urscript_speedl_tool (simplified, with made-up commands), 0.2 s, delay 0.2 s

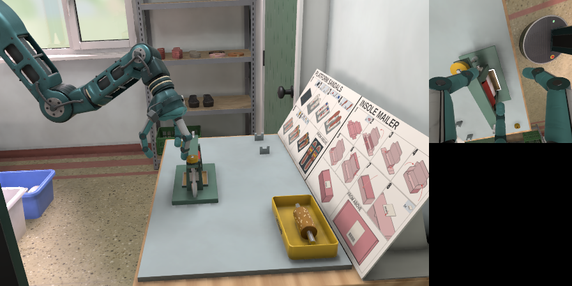R -130 372 906, 0 100 0, -72 0 70, 90, tips 0 -53 152, 46 27 152, -46 27 152. Base. Camera 1413, -1 37 93, 100 4 0

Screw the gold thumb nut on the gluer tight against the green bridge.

speedl(in_tool([-0.024, -0.065, 0.001, 0.00, 0.00, 0.00]), a=5)
rq_move(97)
set_thumb([0.000, -0.007, -0.002])
set_index([0.000, 0.000, 0.000])
set_middle([0.000, 0.000, 0.000])
set_base([0.000, 0.000, 0.00])
